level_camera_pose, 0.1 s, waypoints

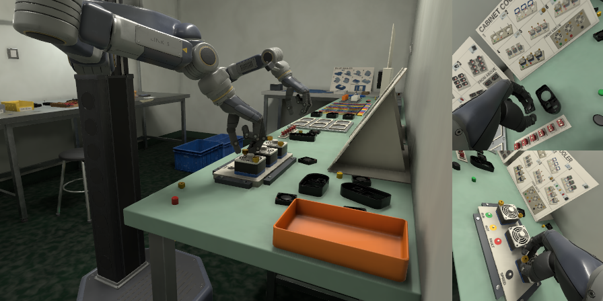R 47 199 763, -1 100 0, 99 2 17, 16, tips 15 31 124, 24 62 125, 6 62 125, -9 41 65, -22 39 58. L 272 169 1209, 0 100 0, -88 0 47, 22, tips 16 -28 125, 24 -65 125, 6 -65 125, -10 -40 66, -22 -40 59. Base. Camera 267, 0 26 97, 100 0 0
R512550441499600500599502517016t500500500i500500500m500500500r500500500l500500500 L568542552500600500412500547022t500500500i500500500m500500500r500500500l500500500 B500500500

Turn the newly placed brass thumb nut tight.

R512550441499600500590501543017i500501500m500499500r500500501l500500501 L568542552500600500412500548022i501499500r500500499l501500499
